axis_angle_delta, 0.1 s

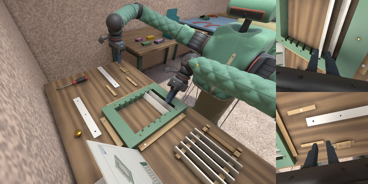R 703 -342 158, 0 1 -100, 10 -99 -1, 22. L 601 29 73, 49 6 -87, -87 -8 -50, 18. Camera 990 320 532, -42 -62 -67, -84 54 3

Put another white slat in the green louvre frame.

right position: 0.0 0.0 0.0; rotation: -0.72 0.65 -0.24 0.1
left position: -0.4 5.9 0.5; rotation: 0.08 0.99 0.08 6.1
